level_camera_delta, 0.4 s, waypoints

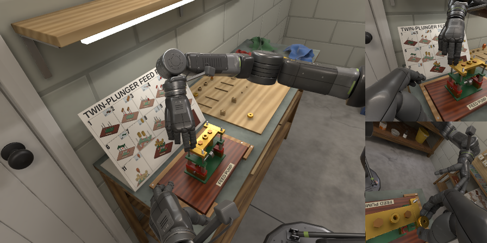R -20 445 422, 0 100 0, 15 0 -99, 21, tips 15 29 125, 24 64 125, 6 64 125, -10 40 66, -22 39 59. L -27 458 241, 29 79 54, 73 18 -66, 96, tips 15 12 123, 21 -106 124, 4 -106 125, -13 -107 122, -28 -104 102. Base. Camera 610, -5 65 75, 100 8 0

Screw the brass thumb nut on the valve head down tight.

R499501500501566500482t501517495i499494498m500495498r500500497l501500497 L500500500 B500500500
